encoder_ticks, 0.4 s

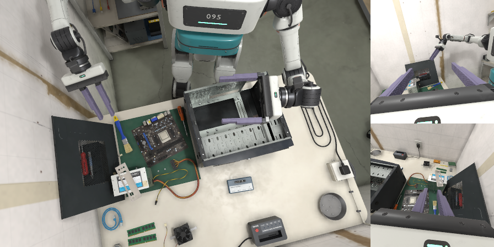R joints 61 94 -47 121 -82 54 5, 485 -345 1070, 65 33 -68, 41 -91 -4, 31. L joints 31 26 -3 117 -75 75 -33, 423 56 1152, 11 -99 -7, -99 -11 0, 128. Torso joints 346. Base. Camera 660 -39 1802, -22 -3 -97, -10 100 -1
2746,3123,1511,3426,1111,2664,2109,31,2401,2348,2014,3385,1191,2906,1672,128,346,0,0,2048

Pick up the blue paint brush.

2644,3098,1420,3363,1082,2550,2011,31,2402,2348,2014,3384,1192,2906,1671,128,346,0,0,2048
